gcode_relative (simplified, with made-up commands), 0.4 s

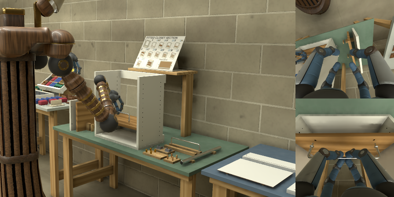R 618 167 232, 55 15 -82, 38 83 41, 14, tips 0 -18 176, 16 -1 176, 0 15 175, -15 1 176. L 423 551 459, 20 -1 -98, -69 71 -14, 50, tips 0 35 179, 35 0 179, 0 -35 179, -35 0 179. Base. Camera -459 -1976 726, 52 84 -16, 85 -52 2

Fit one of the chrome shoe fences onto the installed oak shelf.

T1 G91 G1 X0.5 Y0.6 Z-7.6 A-0.1 B-0.5 C0.8 S0.3
T2 G91 G1 X0.0 Y0.0 Z0.0 A0.0 B0.0 C0.0 S50.3
